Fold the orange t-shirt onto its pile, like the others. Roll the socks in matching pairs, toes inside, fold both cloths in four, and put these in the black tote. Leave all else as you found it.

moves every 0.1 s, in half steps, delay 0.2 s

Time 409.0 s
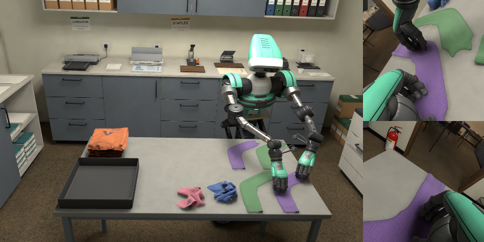C526 R634747574511599500503500400038t515520624i521574625m504573625r487574622l472576609e584688671 L670748604500600500559500581039t515480624i521427625m504426625r487426621l472424609e702699704

Rr500497500l500497500 L499502498t500497500i500502500m500501500r500505500l500505500
R499502503t500510499i500496500m500497500r500495500l500494500 L498502497t501488498i500506499m500503499l500506500
R500502507t501521496i500491499m501494499l500495500 L497502495t501478495i499511498m500506499r500505500
R500502507t502530491i499485497m501491498r500497500l500497500 L497502495t502471490i499516496m500509498r500503500l500503500
R500500507t502525491i499486496m500491498r500496500l500496500 L495500496t502477491i499514496m500508498r500504500l500504500
R501500506t502516494i500489497m500492499r500495500l500494500 L495500496i500510497m500507498r500505500l500505500
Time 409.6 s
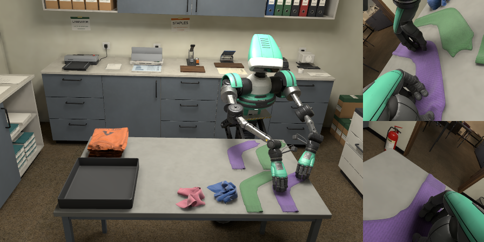C526 R634747575510599500503500400019t516534622i521567624m504569624r487569622l472571609e582688671 L670748603500600500559500581017t516464621i521434624m504431624r487432621l472430610e701698703

R500500507t501507498i500493498m500493499r500494500l500494500 L495500496t501491497i500509498m500505499r500505500l500505500
R500500507t498481508i501507503m500503502r500498500l500498500 L494500494t501491497m500505500r500504500l501504500
R500500507t498483508i500503503m500500503r500496500l501497500 L494500494t501490496i500510497r500503500l501504500e491484494
R501500506 L497500495t501488495i500512496m501505499r500504500l500504500e494484494
